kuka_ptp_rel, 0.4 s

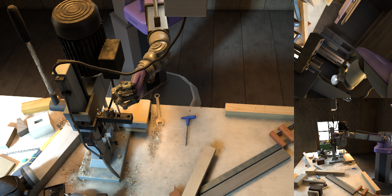R joints 34 102 194 -73 -41 -17, 635 -595 449, -34 -94 -7, 94 -34 4, 0, tips 19 37 104, 19 56 104, 7 32 72, -8 29 65, -17 31 57. Torso joints 686. Camera 1225 -795 1174, -56 31 -77, 59 80 -10

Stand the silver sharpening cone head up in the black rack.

PTP_REL {A1 0.17, A2 -0.93, A3 -4.9, A4 -1.55, A5 0.53, A6 0.91}
